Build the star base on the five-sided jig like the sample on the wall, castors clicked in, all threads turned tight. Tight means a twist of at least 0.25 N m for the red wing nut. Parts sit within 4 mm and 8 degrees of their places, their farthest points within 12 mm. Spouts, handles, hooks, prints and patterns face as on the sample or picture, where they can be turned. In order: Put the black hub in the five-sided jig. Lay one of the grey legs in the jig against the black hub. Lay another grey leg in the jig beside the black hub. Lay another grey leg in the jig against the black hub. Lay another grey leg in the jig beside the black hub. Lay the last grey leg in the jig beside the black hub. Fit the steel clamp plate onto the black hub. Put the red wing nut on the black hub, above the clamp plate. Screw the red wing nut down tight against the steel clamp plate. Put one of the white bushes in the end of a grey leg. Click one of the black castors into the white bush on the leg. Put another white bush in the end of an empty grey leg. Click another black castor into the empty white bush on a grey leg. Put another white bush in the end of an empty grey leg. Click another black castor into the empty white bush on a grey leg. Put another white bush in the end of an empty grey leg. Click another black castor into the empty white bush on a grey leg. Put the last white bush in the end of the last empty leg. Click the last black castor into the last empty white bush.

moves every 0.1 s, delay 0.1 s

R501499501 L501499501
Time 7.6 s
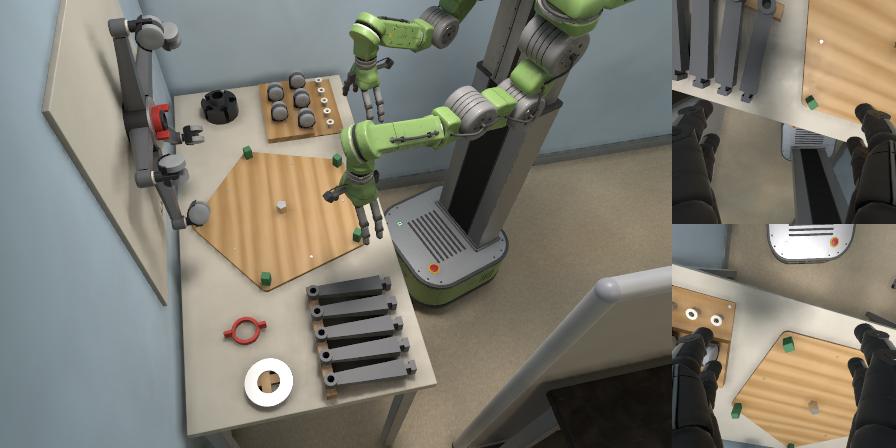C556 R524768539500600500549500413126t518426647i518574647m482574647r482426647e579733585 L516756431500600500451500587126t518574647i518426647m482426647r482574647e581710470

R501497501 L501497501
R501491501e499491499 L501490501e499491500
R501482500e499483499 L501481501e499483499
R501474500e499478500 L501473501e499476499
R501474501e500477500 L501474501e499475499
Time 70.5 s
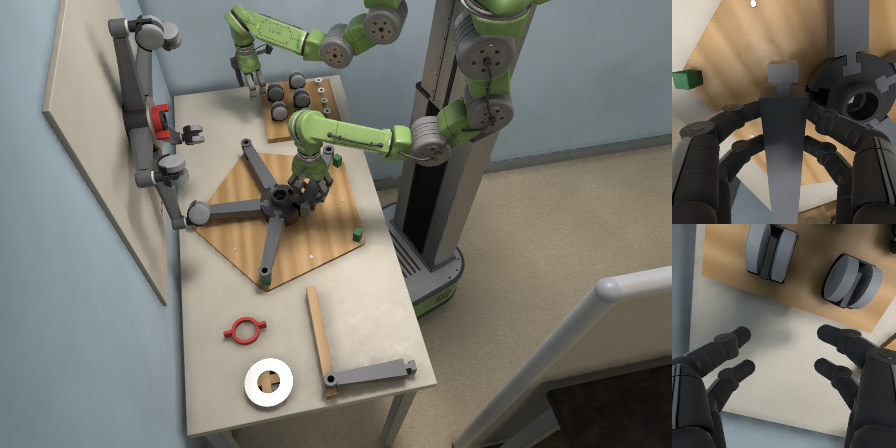C556 R433792587500600500553500415061t519462646i518539646m482539646r482462646e507734564 L486788476500600499408500539033t518524646i518475646m482477646r482524646e562736474

L492511538501521500500
L496515524501514500500
L498513513502507501500
L500508505
L501503501501501500500
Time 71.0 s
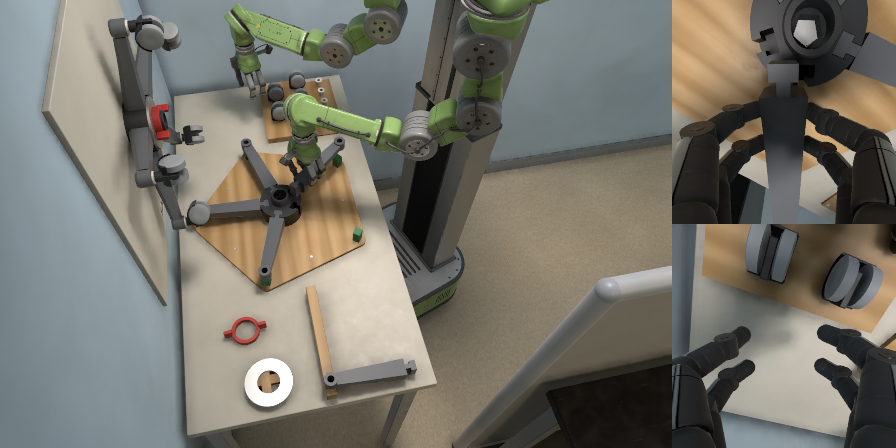C556 R433792587500600500553500415061t519462646i518539646m482539646r482462646e507734564 L482793493500600499426501567033t518524646i518475646m482477646r482524646e557737477

hold
L501499499
L500498500
L497500505501502500500
L494501510501503500500
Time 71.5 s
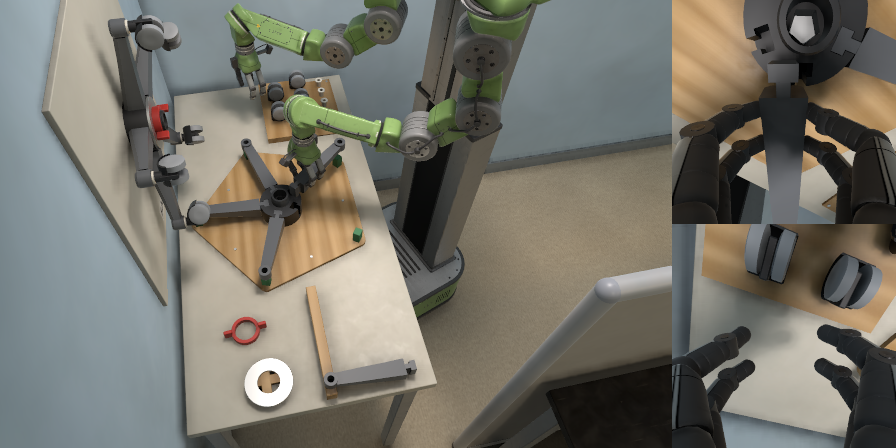C556 R433792587500600500553500415061t519462646i518539646m482539646r482462646e507734564 L481794494500600500426500568033t518524646i518475646m482477646r482524646e557737478

L493501509
L496501506500501500500
L498501503
L501502501t500458475i500557457
L501506499502500499500
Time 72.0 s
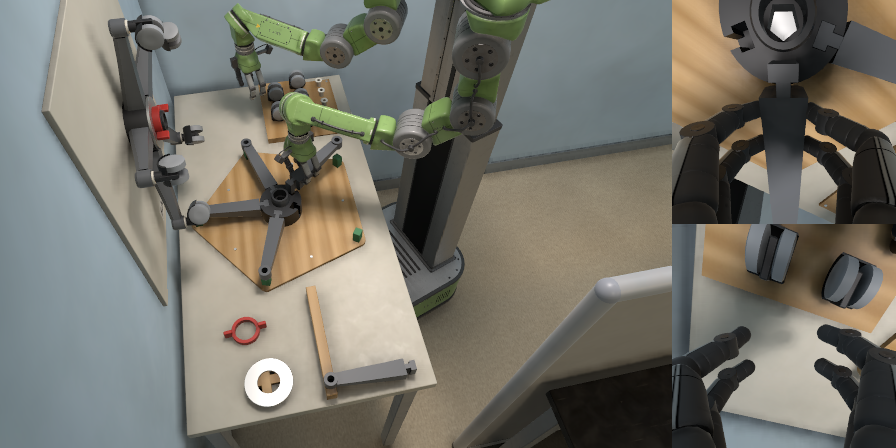C556 R433792587500600500553500415061t519462646i518539646m482539646r482462646e507734564 L478796497500600500428500570033t518524646i518475646m482477646r482524646e553736479

L501510498
L501508498502500499500
hold
hold
hold
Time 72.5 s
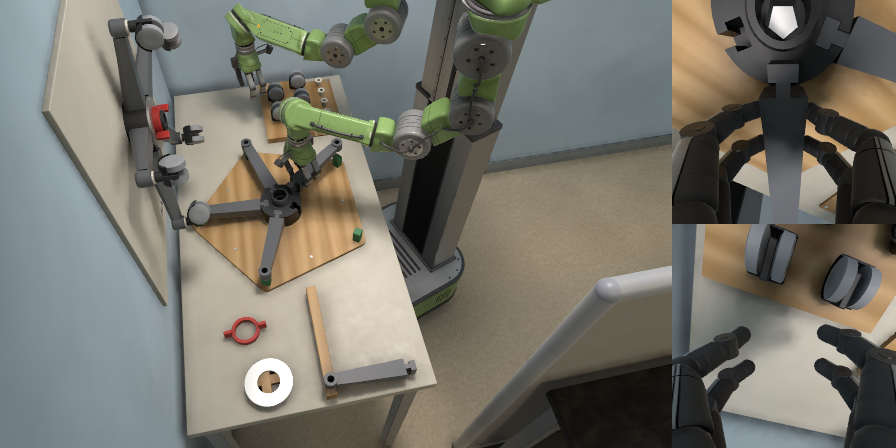C556 R433792587500600500553500415061t519462646i518539646m482539646r482462646e507734564 L478799497501600502428499570033t518524646i518475646m482477646r482524646e553737479

L500508499
L500515499501500499500
L500519499
L500519498
L500516498
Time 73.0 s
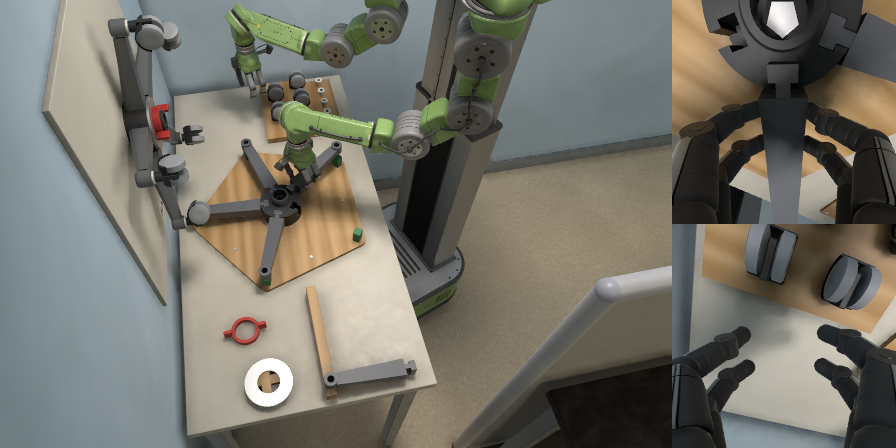C556 R434792587500600500553500415061t519462646i518539646m482539646r482462646e507734564 L478803497502600502428500570033t518524646i518475646m482477646r482524646e552737479

L500513498502500499500
L500510498
L500507498
L501502499499500501500
L502498499498500502500
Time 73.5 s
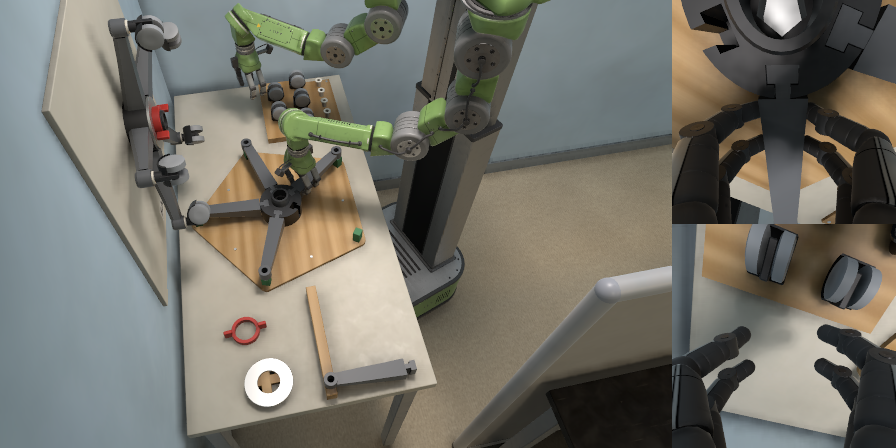C556 R434792587500600500553500415061t519462646i518539646m482539646r482462646e507734564 L478808497503600503428500569033t518524645i518474646m482477646r482524646e552738479

L502497499
L501497499500500501500
hold
hold
L501499499t500467484i500547471m500544473r500455473
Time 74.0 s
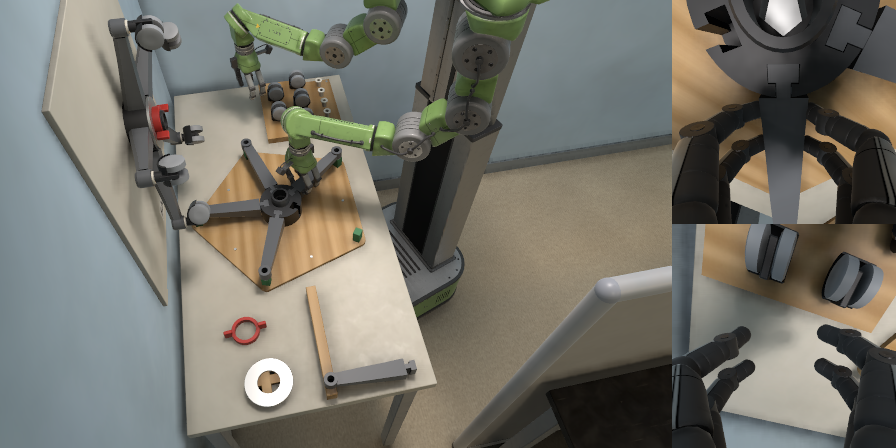C556 R433792587500600500553500415061t519462646i518539646m482539646r482462646e507734564 L478808497500600501428500569033t518524646i518475646m482477646r482524646e553739479

Lt500488496i500519494m500517494r500482494
Lt500501500i500500501m500500501r500500501
L501497500t500501500i500499500m500499500r500501500
L501490500t500501500i500499500m500499500r500501500
L501481498t500501499i500499499m500499499r500501499
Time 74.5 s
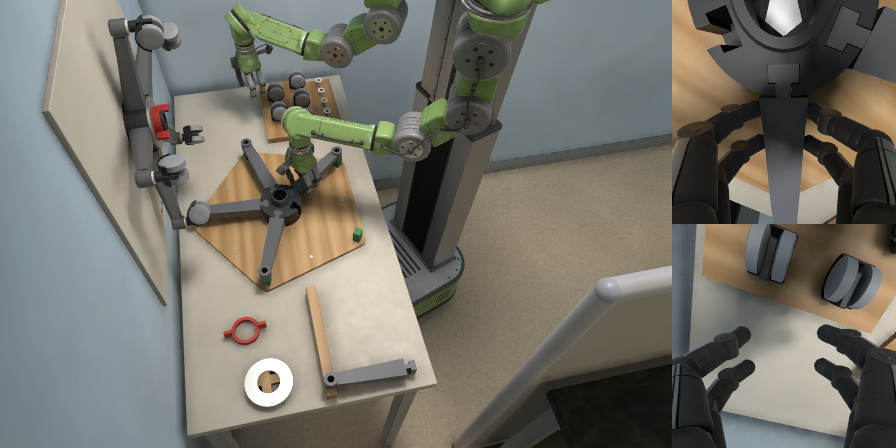C556 R433792587500600500553500415061t519462646i518539646m482539646r482462646e507734564 L479807497500600501428500569039t518527646i518472647m482475647r482527647e553739479

L504472489500495500500t500505500i500496500m500494500r500505500
L509470477500489500500i500495500m500492500r500506500
L513475463500482500500t500504501m500494500
L516483453500477499500t500502501
L517492447500474499500m500499500
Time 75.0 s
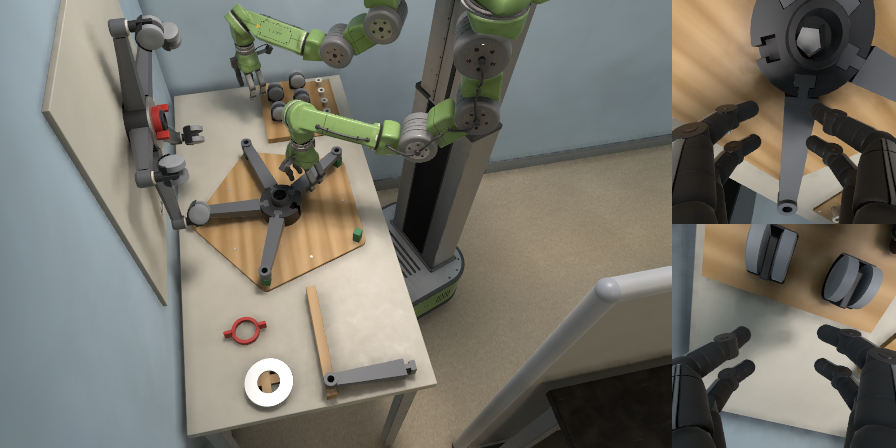C556 R433792587500600500553500415061t519462646i518539646m482539646r482462646e507734564 L482794487499600501417499555048t518532646i518468647m482468646r482532646e559738475

L518498445499474499500t500501500
L519502445499473499500
L520504446499473499500
L521504446499473500500
L521505446499473500500
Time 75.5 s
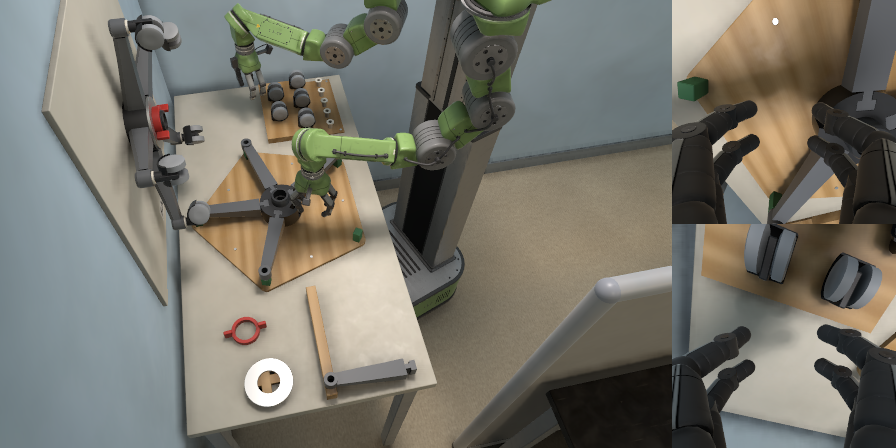C556 R433792587500600500553500415061t519462646i518539646m482539646r482462646e507734564 L489793462500600501401499516050t518533646i518467647m482468646r482532646e566739471

L521504446500473499500
L522505446500473499500
L522504447499473500500
L523504446499473500500
L524504447499473499500
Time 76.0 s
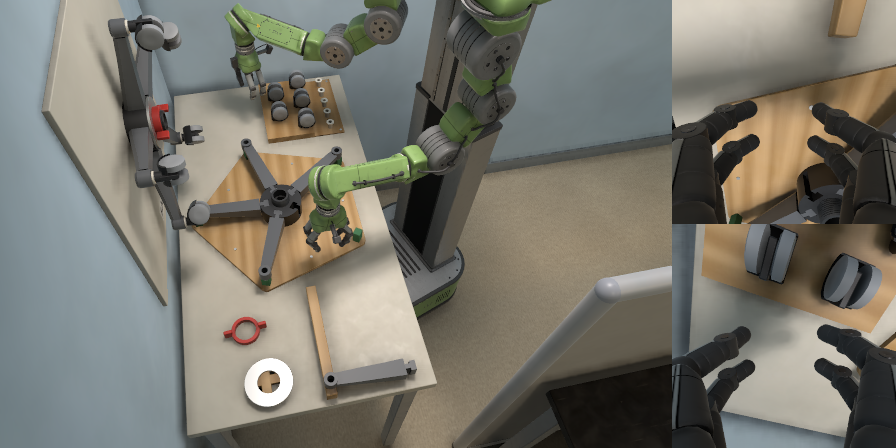C556 R433792587500600500553500415061t519462646i518539646m482539646r482462646e507734564 L501796432499600501406500465050t518533646i518467647m482468646r482532646e569740467

L524504447499473499500
L524504448499473499500
L525504447499473500500
L525504448499473500500
L525504449499473499500
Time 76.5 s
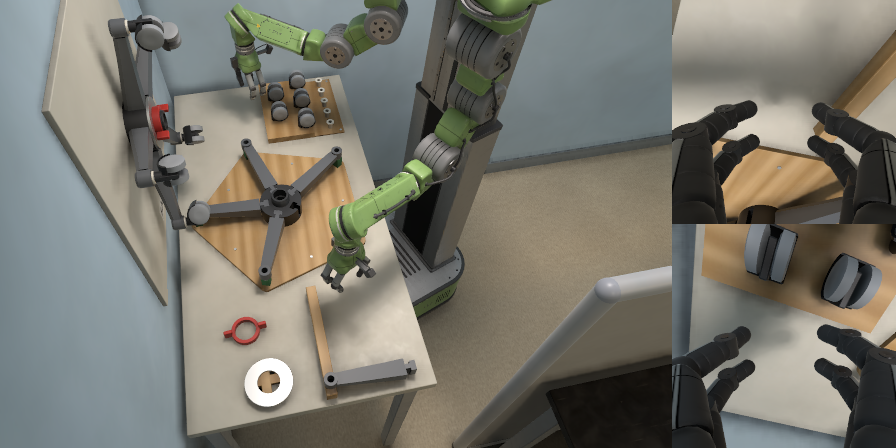C556 R433792587500600500553500415061t519462646i518539646m482539646r482462646e507734564 L513798405499600501433500426050t518533646i518467647m482468646r482532646e566740459

L526503449499473499500
L527503449499473499500
L527503449499473500500
L527503450499473500500
L528504450500473500500
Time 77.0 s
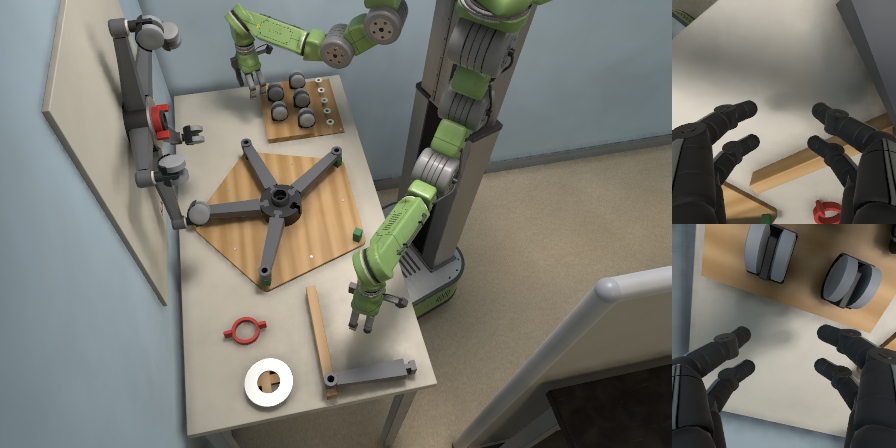C556 R433792587500600500553500415061t519462646i518539646m482539646r482462646e507734564 L525800379499600501475500403050t518533646i518467647m482468646r482532646e563737444

L528505452500474499500
L525506457499477499500
L521506465499481500500
L516505475499486500500
L511503484499491500500
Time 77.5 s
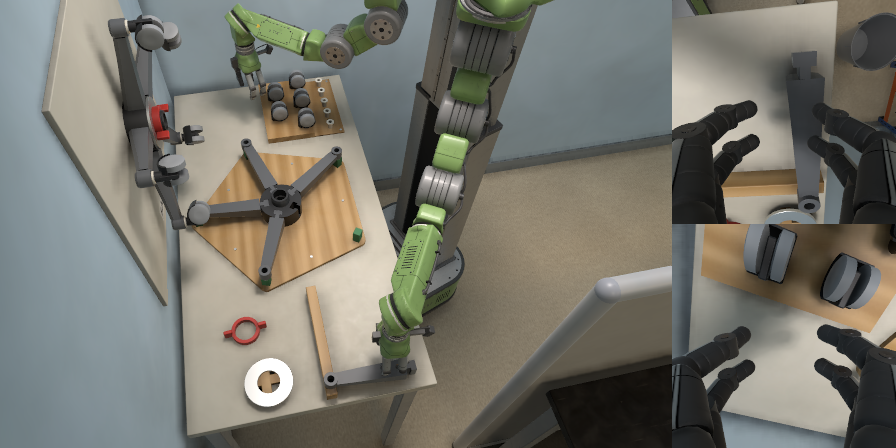C556 R433792586500600500553500415061t519462646i518539646m482539646r482462646e507734564 L537803358500600501512501401050t518533646i518467647m482468646r482532646e563732430

L505502493
hold
hold
hold
hold
